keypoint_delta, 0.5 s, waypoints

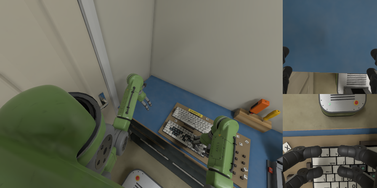R 356 728 181, -14 97 -17, -80 -1 60, 21, tips 18 -18 130, 18 19 130, -18 19 131, -18 -19 130. L -5 651 486, 12 98 17, 81 0 -58, 126, tips 18 74 147, 18 -74 147, -18 -74 147, -18 74 147. Base. Camera 785, 0 75 66, 100 0 0

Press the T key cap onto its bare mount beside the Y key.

R666504390498500498500500500t500500500i500500500m500499500r500500500 L500500500 B500500500
